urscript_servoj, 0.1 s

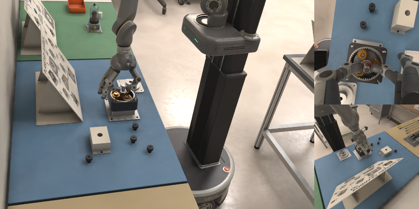R joints 30 49 39 123 -51 22 36, 499 108 108, 4 26 -96, 100 -1 4, 24, tips 0 -25 158, 30 95 176, 0 22 160, -30 95 176. Torso joints 884. Base. Camera 960 1364 1044, -37 -72 -59, -92 37 12
servoj([0.5263, 0.8586, 0.6837, 2.1497, -0.8977, 0.3802, 0.6321])
rq_move(216)
set_thumb([0.000, -0.025, 0.158])
set_index([0.030, 0.095, 0.176])
set_middle([0.000, 0.022, 0.160])
set_ring([-0.030, 0.095, 0.176])
set_torso([0.884])
set_base([0.000, 0.000, 0.0000])

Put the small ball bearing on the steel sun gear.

servoj([0.5217, 0.8612, 0.6785, 2.1479, -0.8991, 0.3765, 0.6349])
rq_move(240)
set_thumb([0.000, -0.019, 0.155])
set_index([0.030, 0.095, 0.177])
set_middle([0.000, 0.013, 0.156])
set_ring([-0.030, 0.095, 0.177])
